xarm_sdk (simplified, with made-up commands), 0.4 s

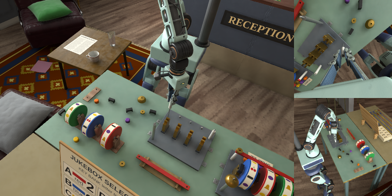R 346 136 150, -1 2 -100, -56 -83 -1, 14. Base. Camera 941 279 855, -59 -27 -76, -46 88 5
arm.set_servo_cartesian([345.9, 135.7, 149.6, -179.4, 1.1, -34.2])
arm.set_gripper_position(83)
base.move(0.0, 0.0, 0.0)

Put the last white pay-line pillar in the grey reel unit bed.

arm.set_servo_cartesian([346.8, 138.0, 140.5, -179.4, 1.1, -34.2])
arm.set_gripper_position(4)
base.move(0.1, 0.1, 0.0)
